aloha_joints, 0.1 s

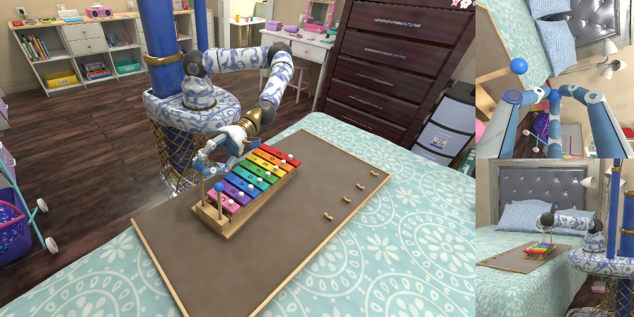R joints -38 80 -78 110 -13 21 152, 478 -354 220, -3 -98 -19, -76 -10 64, 18, tips 0 -17 145, 14 8 146, -15 9 145. Torso joints 417. Base. Camera 822 -617 597, -50 59 -64, 75 66 1
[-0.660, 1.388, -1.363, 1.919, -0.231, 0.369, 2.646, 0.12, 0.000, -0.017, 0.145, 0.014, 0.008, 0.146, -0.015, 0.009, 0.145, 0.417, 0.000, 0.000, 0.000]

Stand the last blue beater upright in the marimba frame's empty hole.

[-0.662, 1.404, -1.362, 1.924, -0.222, 0.361, 2.659, 0.02, 0.000, -0.005, 0.140, 0.000, 0.001, 0.138, 0.000, 0.001, 0.137, 0.417, 0.000, 0.000, 0.000]
